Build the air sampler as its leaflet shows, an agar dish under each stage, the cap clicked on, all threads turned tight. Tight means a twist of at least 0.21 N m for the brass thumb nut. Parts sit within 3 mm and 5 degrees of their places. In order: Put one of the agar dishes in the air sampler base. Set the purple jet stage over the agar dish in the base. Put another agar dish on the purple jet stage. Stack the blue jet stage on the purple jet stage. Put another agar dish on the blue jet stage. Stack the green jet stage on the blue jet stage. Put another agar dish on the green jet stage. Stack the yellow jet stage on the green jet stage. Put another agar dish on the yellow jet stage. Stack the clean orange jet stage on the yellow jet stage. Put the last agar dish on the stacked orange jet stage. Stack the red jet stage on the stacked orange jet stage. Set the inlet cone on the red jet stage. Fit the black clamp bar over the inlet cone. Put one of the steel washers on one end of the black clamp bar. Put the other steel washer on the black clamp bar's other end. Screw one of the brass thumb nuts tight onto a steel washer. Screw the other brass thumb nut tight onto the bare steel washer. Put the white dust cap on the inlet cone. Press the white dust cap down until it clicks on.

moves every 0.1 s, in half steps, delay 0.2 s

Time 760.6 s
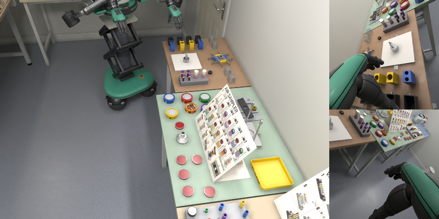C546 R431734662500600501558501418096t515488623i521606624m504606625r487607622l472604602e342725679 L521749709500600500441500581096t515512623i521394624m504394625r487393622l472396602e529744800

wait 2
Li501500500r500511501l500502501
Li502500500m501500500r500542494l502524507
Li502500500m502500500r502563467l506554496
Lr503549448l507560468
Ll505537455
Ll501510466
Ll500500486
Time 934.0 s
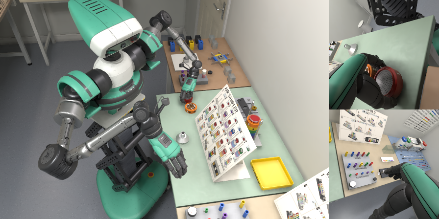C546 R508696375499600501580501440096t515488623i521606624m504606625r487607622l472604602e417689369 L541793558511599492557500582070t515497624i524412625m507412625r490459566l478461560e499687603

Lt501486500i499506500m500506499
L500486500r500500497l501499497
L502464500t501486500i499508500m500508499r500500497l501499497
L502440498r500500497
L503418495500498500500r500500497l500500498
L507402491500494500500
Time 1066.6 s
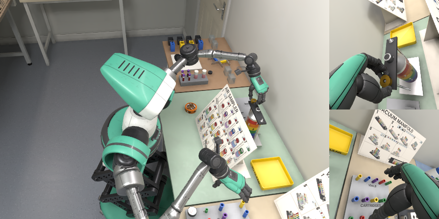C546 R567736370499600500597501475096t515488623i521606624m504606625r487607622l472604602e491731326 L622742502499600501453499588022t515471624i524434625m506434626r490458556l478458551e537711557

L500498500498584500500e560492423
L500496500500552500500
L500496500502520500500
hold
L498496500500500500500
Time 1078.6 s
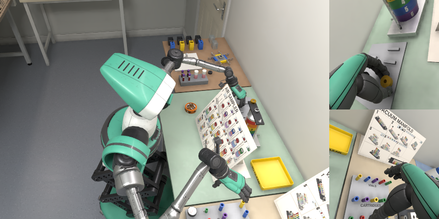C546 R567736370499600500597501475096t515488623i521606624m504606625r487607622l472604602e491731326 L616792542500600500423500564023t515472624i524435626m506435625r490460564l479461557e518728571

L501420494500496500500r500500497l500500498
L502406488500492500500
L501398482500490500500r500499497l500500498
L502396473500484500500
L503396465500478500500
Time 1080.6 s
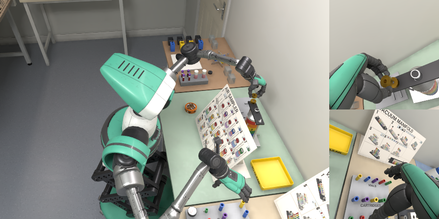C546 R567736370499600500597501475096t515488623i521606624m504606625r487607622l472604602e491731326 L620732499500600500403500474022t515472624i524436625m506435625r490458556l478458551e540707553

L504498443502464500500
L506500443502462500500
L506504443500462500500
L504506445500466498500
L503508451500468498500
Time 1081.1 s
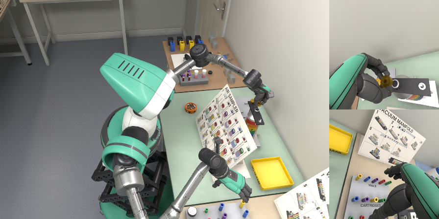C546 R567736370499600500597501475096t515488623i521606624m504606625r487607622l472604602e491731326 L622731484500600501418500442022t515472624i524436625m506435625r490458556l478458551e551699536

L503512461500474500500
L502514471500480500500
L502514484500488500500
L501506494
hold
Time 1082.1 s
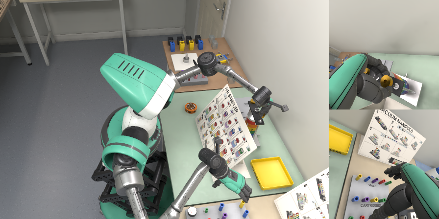C546 R567736370499600500597501475096t515488623i521606624m504606625r487607622l472604602e491731326 L623736470500600500438500421022t515472624i524436625m506435625r490458556l478458551e558698518

L497508496
L498508500
L500508502
L500508500
L498506500
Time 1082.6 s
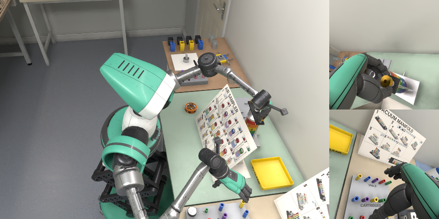C546 R567736370499600500597501475096t515488623i521606624m504606625r487607622l472604602e491731326 L623739468500600500438500421022t515472624i524436625m506435625r490458556l478458551e558698517

hold
hold
hold
L500502500
L500506500
L500506500
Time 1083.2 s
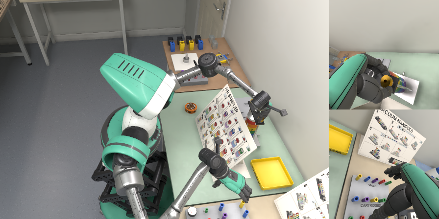C546 R567736370499600500597501475096t515488623i521606624m504606625r487607622l472604602e491731326 L623740468500600500438500421022t516472624i524436625m506435625r490458556l478458551e558699517

L498506500500504500500
L498504500500528500500
L498504500500558500500
L498504500498582502500e478510574
L498504500498598502500t500483495i497510497m501508496r500499500
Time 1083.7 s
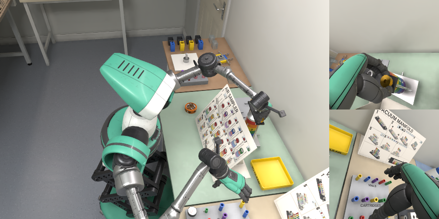C546 R567736370499600500597501475096t515488623i521606624m504606625r487607622l472604602e491731326 L623741468500600500432500427022t516472624i524435625m506436625r490458556l478458551e558700520

L498504500498604502500
L496504501498606502500e472534573
L496502501498606500500
L496502499498606500500
L496502501498606500500e491526523
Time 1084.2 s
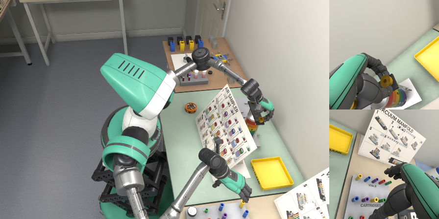C546 R567736370499600500597501475096t515488623i521606624m504606625r487607622l472604602e491731326 L623741468499600500400499504022t516472624i523435625m507435625r490457556l478458551e552705539

L498502500498606500500
L498502500498606500500
L498500500498606502500
L498500500498606502500
L500500500498604500500
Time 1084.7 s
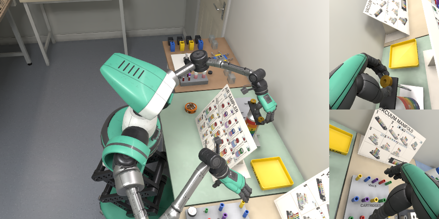C546 R567736370499600500597501475096t515488623i521606624m504606625r487607622l472604602e491731326 L623741468500600501447499585022t515472624i523435625m507435625r490457556l478458551e552713543

L500500500498592500500e536496410
L498498500500572500500
L498498500500542500500
hold
hold
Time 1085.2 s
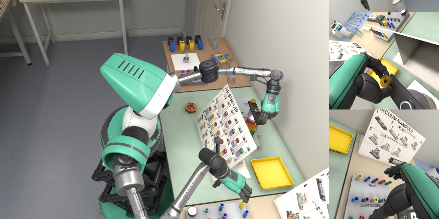C546 R567736370499600500597501475096t515488623i521606624m504606625r487607622l472604602e491731326 L623741468500600500531500595022t515472624i523435625m507435625r490457556l478458551e561714522

hold
L498498500502492500500t501487497i499507498m500506498
L500498500502480500500t500496499i500502499m500502499
L500500500500452498500t501500500i500499500m500499500
L498500500500426498500t501501500i500499500m500499500
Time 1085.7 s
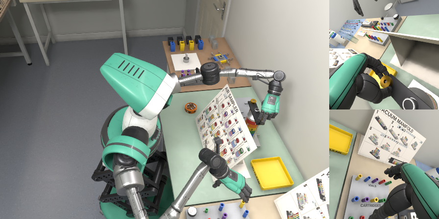C546 R567736370499600500597501475096t515488623i521606624m504606625r487607622l472604602e491731326 L623741468499600500536500593022t515472624i523435625m507435624r490457556l478458551e562714520

L498500502500406498500t501501500i499498500m500498500e459494593
L498500500500396498500t501502500i500498500m500498500
L498500500500394498500t500503500i500496500m500497500
L498500500500394498500m500497500
L498500498498394500500m500498500r500500501l500500501e480472517
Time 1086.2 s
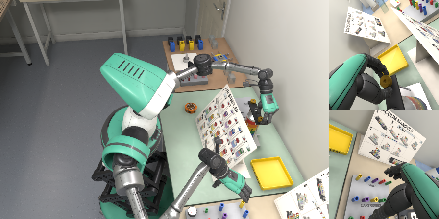C546 R567736370499600500597501475096t515488623i521606624m504606625r487607622l472604602e491731326 L623741468500600501476499597027t515475624i523433625m507432625r490457556l478458551e554714540

L500498498498396500500r500502504l500502503
L500498498502394500500r500501503l500501503
L500500498502390500500r500502506l501502505e518462453
L502498500502388498500r500501505l501500503
L502498500502390498500i501499500r500501505l500500503e529460417
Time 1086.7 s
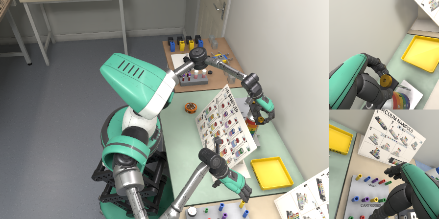C546 R567736370499600500597501475096t515488623i521606624m504606625r487607622l472604602e491731326 L623741468499600500403499525033t515477624i523429625m507429625r490458559l478460553e550707542

L502498500502390500500r500500502l500500502
L500498500502390500500r500500502
L498502500502400502500l501500501e522486402
L500500498502418502500l501500501e511480409
L500496500502448502500e501482439
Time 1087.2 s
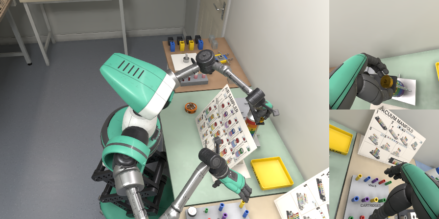C546 R567736370499600500597501475096t515488623i521606624m504606625r487607622l472604602e491731326 L623741468501600499428500431034t515477624i524428625m507429625r490460565l478460558e557699522

hold
L496500501500496500500l500501501
L498500500
hold
hold
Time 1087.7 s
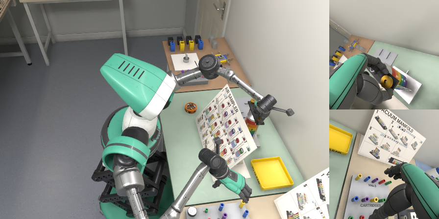C546 R567737370499600500597501475096t515488623i521606624m504606625r487607622l472604602e491731326 L623741468500600500461500408034t515477624i524428625m507429625r490460566l479460559e558696509

hold
Lt500495500i500505500m499504500
hold
Lt500495500i500505500m500504500
Lt501500500i500505500m500504500
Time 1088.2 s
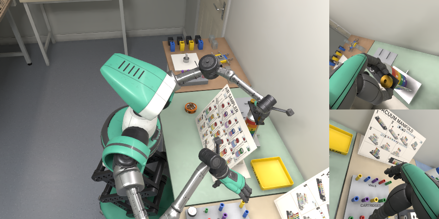C546 R567736370499600500597501475096t515488623i521606624m504606625r487607622l472604602e491731326 L623741468500600500461500408032t515476624i524429625m507430625r490460566l478461560e558696509

Lt500501500i500505500m500504501
Lt500494498i499502499m500501499
Lt501486496i499504498m500503498r500500497l501499498
Lt502480495i498507498m500505497
L500498500500512500500i499508498m500506498r500500497l501500497
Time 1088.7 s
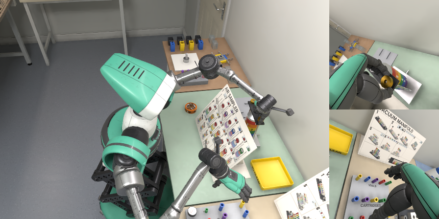C546 R567736370499600500597501475096t515488623i521606624m504606625r487607622l472604602e491731326 L623741468500600500461500408025t515475625i524435626m506435626r490460566l478461560e558696509

L500498502500542500500t501484496m500507498r500500497l501500498
L500500502500572500500i499509497l500500498
L500500502498594502500m500507497r500500497l500500498e476498588
L500500500498608502500
L498500500498614500500r500499497l500499498
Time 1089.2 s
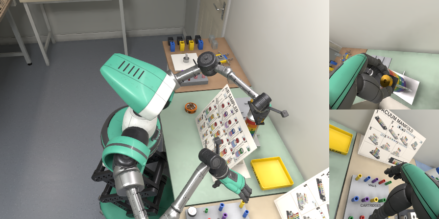C546 R567736370499600500597501475096t515488623i521606624m504606625r487607622l472604602e491731326 L623741467500600500443500418023t515472624i524434625m506434625r490460562l479461556e557696517

L498502500498616500500e471536591
L498502498498614502500r500499498l500499498
L498500498498612502500
L498500498498608500500r500499498l500499498e491538534
L498500498498606500500
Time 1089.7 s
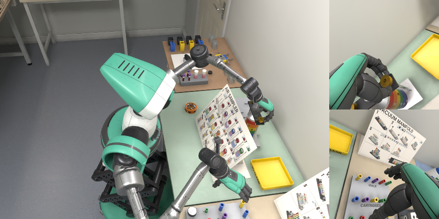C546 R567736370499600500597501475096t515488623i521606624m504606625r487607622l472604602e491731326 L623741468499600501401499516022t514471624i524434625m506434624r490459558l478459553e549702541

L498500498498604500500
L500498498498606502500r499499499
L500498500498610502500
L500498498498612500500
L500498498498600500500
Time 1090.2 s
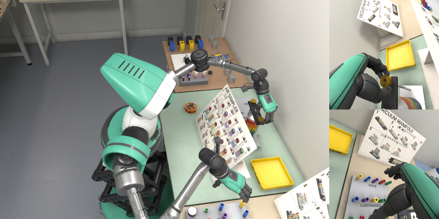C546 R567736370499600500597501475096t515488623i521606624m504606625r487607622l472604602e491731326 L623741468500600501450499586022t514471624i524435625m506434624r490458556l478458551e552711541

L498498498500582500500
L498498498500550500500
L498498498500520500500
hold
Lt502483495i499507498r500499500
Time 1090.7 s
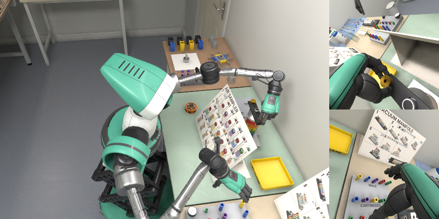C546 R567737370499600500597501475096t515488623i521606624m504606625r487607622l472604602e491731326 L623742468499600499536501593023t515472624i524435625m506435624r490457556l478458551e562714520

Lt502486497i499506499m500505499
L498498498502492500500t501495499i500502500m500502500r500500499
L498498498502482500500t500501500i500499500m500499500r500501500
L498498500502456498500t500501500
L498500500502426498500t501501500i500498500m500498500e468496589
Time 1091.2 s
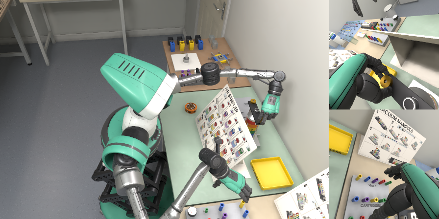C546 R567736370499600500597501475096t515488623i521606624m504606625r487607622l472604602e491731326 L623742468499600499537501593023t515473625i524435625m506435625r490457556l478458551e562714519

L496500503502406500500t501501500i500497500m500497500
L496498503500394500500t501502500i500496500m500496500
L498500500500392498500t500503500m500498500
L498500498500394498500r500500501l500501501e464474544
L498500498502394498500m500499500r500501502
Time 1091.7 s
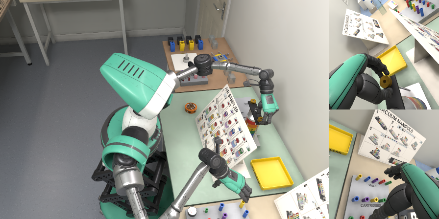C546 R567736370499600500597501475096t515488623i521606624m504606625r487607622l472604602e491731326 L623742468499600501480499598029t515476625i524432625m506432625r490458556l478458551e554713539

L500498498502394498500i500499500r500501506l501502505
L500498498500394498500t500500499r500501504
L502498500500392498500e514458456
L502500500502390500500t500499500r500500502l500500502
L502498500504388499500
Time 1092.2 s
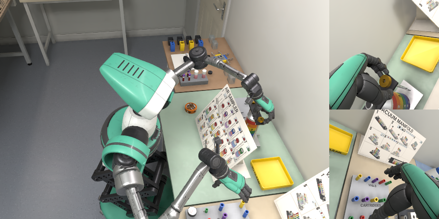C546 R567736370499600500597501475096t515488623i521606624m504606625r487607622l472604602e490731326 L623741468499600500407499537034t515478625i524429625m506429625r490459560l478460554e549706543

L502498500504388499500r500500502l500500502e531468403
L500498500502388500500i499500500r500500502
L500498500502400500500m500499501r500500502l501500502e522486402
L498500500502416502500r500500502e514488411
L498498500502444502500
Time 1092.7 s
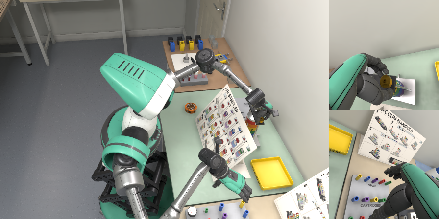C546 R567736370499600500597501475096t515488623i521606624m504606625r487607622l472604602e491731326 L623741468500600499427500432033t515477624i524429625m506429625r490459563l478461558e556697522

L498498500502476500500
hold
hold
Lt500499500m500502500
Lt500495500i500504500m500506500
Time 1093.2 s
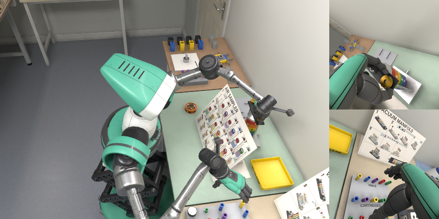C546 R567736370499600500597501475096t515488623i521606624m504606625r487607622l472604602e491731326 L623741467500600500462500408034t515477624i523429625m506428626r490459565l479461559e558696509

Lt500495500
Lt500495500i500504500m500506500
Lt501500500i500504501
Li500504500m500501499
Lt500496499i500500499m500503499
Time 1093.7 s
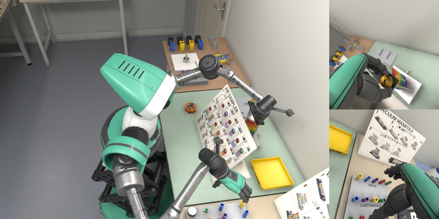C546 R567736370499600500597501475096t515488623i521606624m504606625r487607622l472604602e491731326 L623741467500600500461500408026t515474625i523433625m506433626r490459565l479461559e558696509

Lt500488498i500502499m500505498r500500499l500500499
Lt501484496i499504498m500507497r500500497l500500497
L500500500500522500500t501486497i499505499l501500497
L500500502498554500500i499506498m500508497r500500497e489490550
L500500502498582502500r500500497l501499498
L498500500498602502500l500500498
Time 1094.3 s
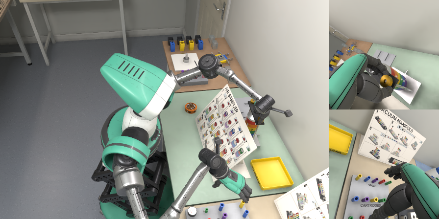C546 R567736370499600500597501475096t515488623i521606624m504606625r487607622l472604602e491731326 L623741467500600501456501410023t515472624i523434625m506434625r490459563l479461557e558696511

L498500500498612500500t501486496r500500497l500500498e472518601
L498500498498614500500t500484495i499507498m499509497l500500498
L498500498498614500500t500482495m499510497r500499497l500499498e471536583
L498502498498614502500i499508499l500499498
L498500498498610500500t501483495i499508498
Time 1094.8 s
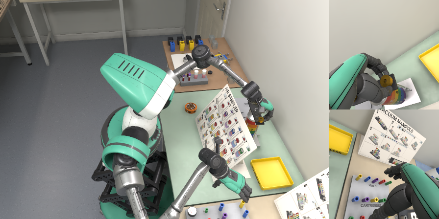C546 R567736370499600500597501475096t515488623i521606624m504606625r487607622l472604602e491731326 L623741468500600500400500492022t515471624i523434625m506435625r490459559l479460553e552699535

L498500498498606500500r500499499l500499499e495536525
L498500498498604502500
L500500498498604502500
L500500498498606500500r499499499
L498500500500608500500
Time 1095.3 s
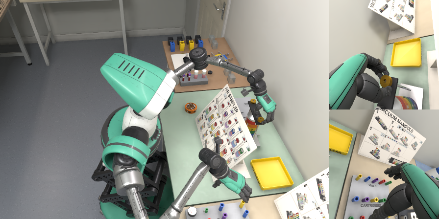C546 R567736370499600500597501475096t515488623i521606624m504606625r487607622l472604602e491731326 L623741468499600501439499579022t514471624i523434625m506435626r490458557l478459551e549709544

L500498498500606500500
L500498498498594500500
L498498498498572500500
L498498498500538500500
hold
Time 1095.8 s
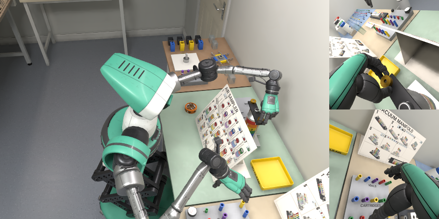C546 R567736370499600500597501475096t515488623i521606624m504606625r487607622l472604602e491731326 L623742468500600500520500598022t515472625i523435625m506436626r490457556l478459551e560714527

hold
hold
L498498500502492500500t500489497i500504499m500505498
L498498500502478500500t500498500i500501500m500501500
L498498500504452499500t500501500i500499500m500499500
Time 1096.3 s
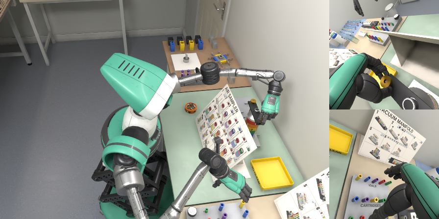C546 R567736370499600500597501475096t515488623i521606624m504606625r487607622l472604602e491731326 L623742468500600499536501593022t515473625i523435625m506436626r490457556l478459551e562714520

L498498500502426500500t501501500i500498500m500498500e468498583
L498500502502406498500t501501500i500497500m500498500
L496500503500396498500t501502500i500497500m500497500
L498498500500392498500t501504499i500496500m500494499r500501502l500501502e454478561
L498500498500394498500t501503499r500501504l501503503
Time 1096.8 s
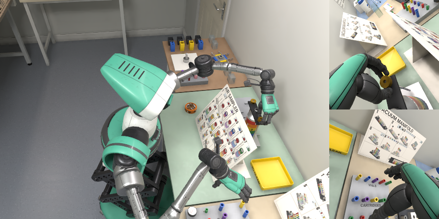C546 R567736370499600500597501475096t515488623i521606624m504606625r487607622l472604602e491732326 L623742468499600501476499597028t514475625i524432625m506433626r490457556l478459551e556714536

L498498498500396498500t500501500m500498500l501502505
L500502498500396498500r500501506
L502498500502394498500m501501500e504460473
L502498500502392500500r500501505l500500502
L502498500502390500500r500500502
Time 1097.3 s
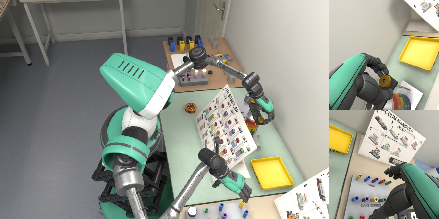C546 R567736370499600500597501475096t515488623i521606624m504606625r487607622l472604602e491731326 L623742468500600500406500534035t515478625i524429625m506428626r490459562l479461556e549708544

L500498500502388500500i500500501r500500502l500500502e529462417
L500498500502388500500
L500496500504390499500
L500500500504402499500l501500501e525494404
L500500498502418500500e512486413
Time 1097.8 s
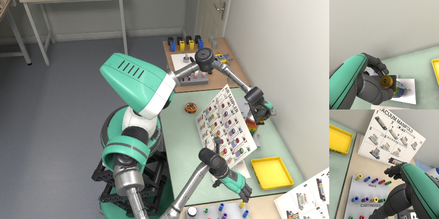C546 R567736370499600500597501475096t515488623i521606624m504606625r487607622l472604602e491731326 L623741468500600499422499438034t515478625i524429626m507429625r490459566l478461559e555698526

L500498500502450500500
L498496500502480500500
L498500500500496502500
hold
L500500500
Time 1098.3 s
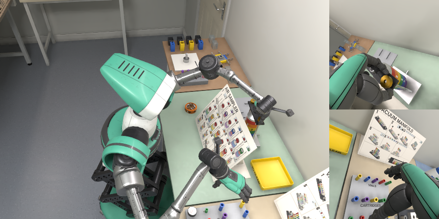C546 R567736370499600500597501475096t515488623i521606624m504606625r487607622l472604602e491731326 L623741467501600500461501408034t515478625i524429626m507429625r490459566l479461560e558696509

Lt500497500i500503500m500502500
Lt500494500i500507500m500505500
Lt500494500
Lt500495500i500507500m500505500
Lt500499499i500503499m500501500
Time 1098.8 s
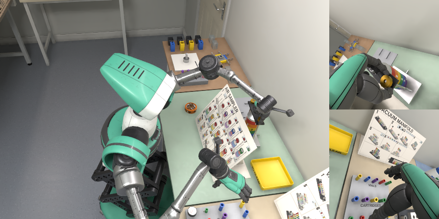C546 R567736370499600500597501475096t515488623i521606624m504606625r487607622l472604602e491731326 L623742467500600500461500408027t515474625i524433626m507432625r490459566l479461560e558696509

Lt500493498i499505498m499502499r500500499l500500499
Lt501486496i499507497m499505497r500500497l500500498
Lt502481495i498510497m500508497l501500497
L498498500500502500500r500500497
L498498500500526500500t501483495r500500497l501499497e491488523
L498498500498556500500r500500497
L498498502498584500500r500500497l500500498
